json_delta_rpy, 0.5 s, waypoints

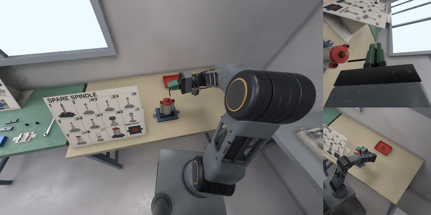R 414 167 262, -21 96 -17, 7 19 98, 4. Base. Head 5 54. Camera 13 173 633, 58 5 -81, 9 -100 0

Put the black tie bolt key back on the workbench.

{"arm": {"position": {"x": 91.7, "y": -82.6, "z": -71.5}, "rotation": {"roll": -30.9, "pitch": 7.1, "yaw": -9.3}, "grip": 0.00}}
